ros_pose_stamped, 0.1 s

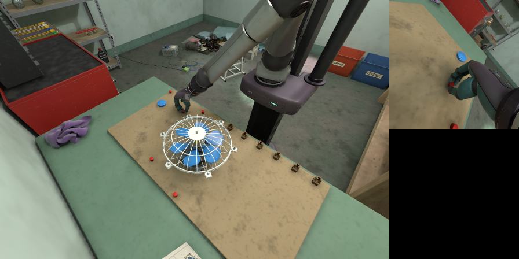R 393 -241 34, 0 0 -100, 26 -97 -1, 8, tips 15 34 125, 24 57 126, 6 56 125, -10 41 60, -21 41 54. Base. Camera 795 263 626, -45 -48 -76, -70 71 -3
pose: {position: {x: 0.3925, y: -0.2413, z: 0.0338}, orientation: {x: -0.992, y: -0.130, z: 0.001, w: 0.002}}
gripper: {position: 0.0078}
thumb: {thumb_x: 0.0146, thumb_y: 0.0338, thumb_z: 0.1245}
index: {index_x: 0.0244, index_y: 0.0572, index_z: 0.1257}
middle: {middle_x: 0.0064, middle_y: 0.0560, middle_z: 0.1252}
ring: {ring_x: -0.0097, ring_y: 0.0409, ring_z: 0.0595}
little: {little_x: -0.0214, little_y: 0.0406, little_z: 0.0538}
base: {forward: 0.0000, left: 0.0000, turn_left: 0.000}

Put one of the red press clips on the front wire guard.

pose: {position: {x: 0.3966, y: -0.2340, z: 0.0658}, orientation: {x: -0.988, y: -0.156, z: 0.002, w: 0.002}}
gripper: {position: 0.0000}
thumb: {thumb_x: 0.0160, thumb_y: 0.0397, thumb_z: 0.1228}
index: {index_x: 0.0229, index_y: 0.0542, index_z: 0.1245}
middle: {middle_x: 0.0063, middle_y: 0.0540, middle_z: 0.1244}
ring: {ring_x: -0.0097, ring_y: 0.0414, ring_z: 0.0590}
little: {little_x: -0.0214, little_y: 0.0406, little_z: 0.0529}
base: {forward: -0.0001, left: 0.0001, turn_left: 0.000}
